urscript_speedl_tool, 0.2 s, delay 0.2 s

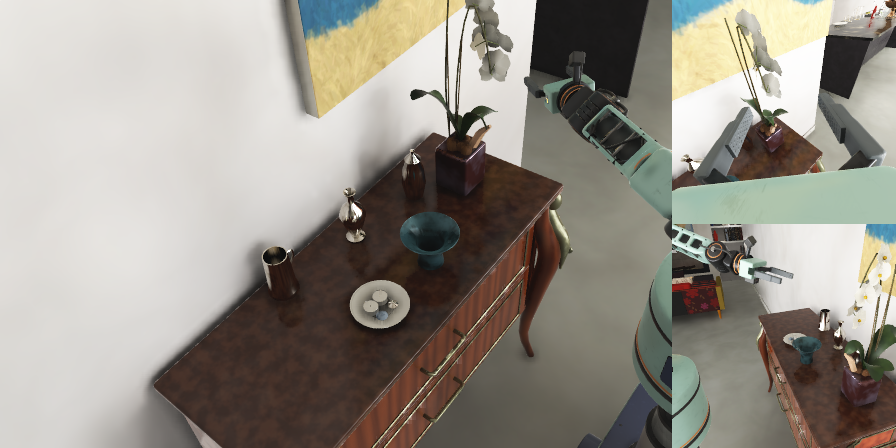R 350 836 1215, -13 22 97, 98 -8 15, 80. Camera 1337, -9 71 70, 99 12 0

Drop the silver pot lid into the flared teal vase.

speedl(in_tool([-0.130, -0.216, -0.015, 0.40, -0.43, -0.28]), a=5)
rq_move(0)
